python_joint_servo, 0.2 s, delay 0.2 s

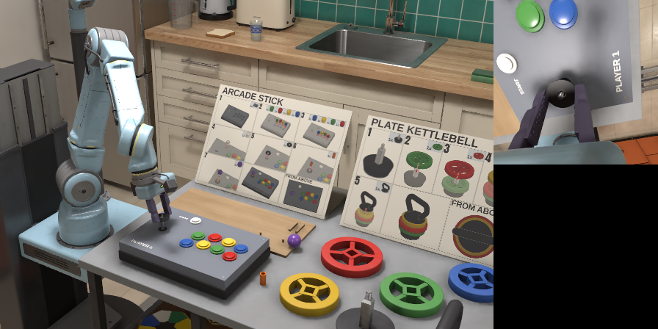R joints 125 -15 94 122 16 51 120, 440 -127 100, 29 -5 -95, -4 -100 5, 35. Torso joints 322. Camera 1314 -1195 912, -45 77 -44, 86 51 1
arm.servo_j([2.179, -0.257, 1.641, 2.135, 0.287, 0.883, 2.099])
arm.gripper.move(0.035)
torso.move(0.322)

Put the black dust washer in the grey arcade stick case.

arm.servo_j([2.182, -0.256, 1.644, 2.146, 0.296, 0.870, 2.094])
arm.gripper.move(0.031)
